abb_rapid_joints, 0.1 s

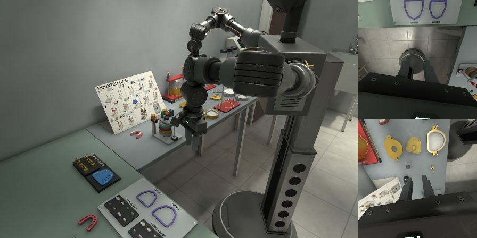R joints 120 45 -120 119 -72 14 105, 464 -319 257, 1 1 -100, -83 56 0, 25. L joints 123 54 -123 123 -75 12 12, 432 373 251, 0 0 -100, 60 -80 0, 32. Torso joints 834. Base. Camera 407 1061 755, 9 -86 -50, -99 -11 0
T_ROB_R: MoveAbsJ [120.1,44.8,-120.3,119.2,-72.3,13.9,104.9], vmax, fine, tool0;
T_ROB_R: g_MoveTo 24.8;
T_ROB_L: MoveAbsJ [123.0,54.3,-123.4,123.1,-74.9,12.4,12.1], vmax, fine, tool0;
T_ROB_L: g_MoveTo 32.2;
Set_torso [834.3];
Set_base [0.0,0.0,0.0];

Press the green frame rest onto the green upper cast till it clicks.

T_ROB_R: MoveAbsJ [122.9,52.3,-122.1,122.6,-75.0,13.8,99.3], vmax, fine, tool0;
T_ROB_L: MoveAbsJ [122.8,54.3,-123.5,122.9,-74.9,12.3,11.9], vmax, fine, tool0;
